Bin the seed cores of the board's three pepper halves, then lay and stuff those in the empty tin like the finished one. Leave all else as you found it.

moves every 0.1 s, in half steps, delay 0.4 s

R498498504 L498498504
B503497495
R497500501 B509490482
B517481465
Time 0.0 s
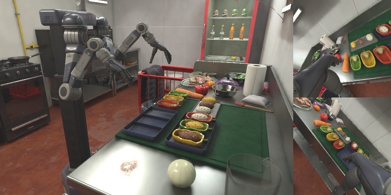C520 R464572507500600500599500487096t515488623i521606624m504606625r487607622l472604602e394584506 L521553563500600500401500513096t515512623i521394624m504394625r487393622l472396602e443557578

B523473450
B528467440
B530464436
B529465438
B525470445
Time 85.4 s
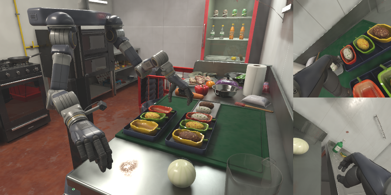C520 R471588359532586461554450433014t515532624i524562625m506561625r490540566l479539560e398578458 L545589485500600500407500537079t515500624i524406625m506406625r490460566l479461559e495565565

L589500554499496497500
L575500547
L554498534
L528498519
hold
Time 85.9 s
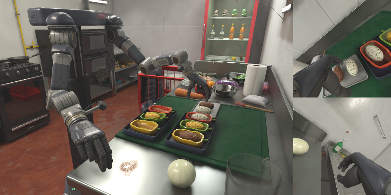C520 R471588359532586461554450433014t515532624i524562625m506561625r490540566l479539560e398578458 L572590499500600501406499535079t515500624i524406625m506406625r490460566l479461559e502560570

L499498502500498500500
hold
hold
L496524503t500503500i500497500m500497500
L496550503t500506500i500495500m500494500
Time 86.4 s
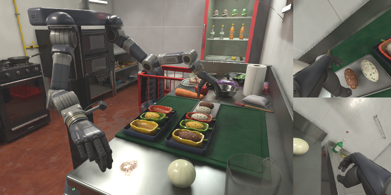C520 R471588359532586461554450433014t515532624i524562625m506561625r490540566l479539560e398578458 L585590507501600500406500533079t515500624i524406625m506406625r490460566l479461559e506556571

L497554501
L499544502
L499532502
L498524504
L498512504
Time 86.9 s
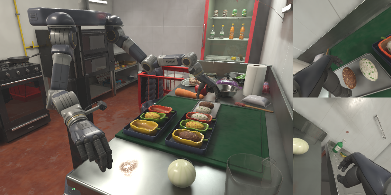C520 R471588359532586461554450433014t515532624i524562625m506561625r490540566l479539560e398578458 L584596507500600500405500532086t515504624i524402625m506403625r490460566l479461559e505557571

hold
hold
Lt500494500i500506500m500504500
Lm500505500
Lt500494500i500506500m500505500
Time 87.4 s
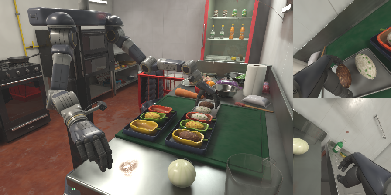C520 R471588359532586461554450433014t515532624i524562625m506561625r490540566l479539560e398578458 L585604507500600500405500533091t515506624i524401625m506400625r490460566l479461559e503559570

Lt500494500i500506500m500505500
Lt500494500i500506500m500505500
Lt500499500i500501500m500505500
Lm500501500
Lt500493501i499504501m500501500r500499499
Lt500490501i499506501m500502500r500500497l500500497
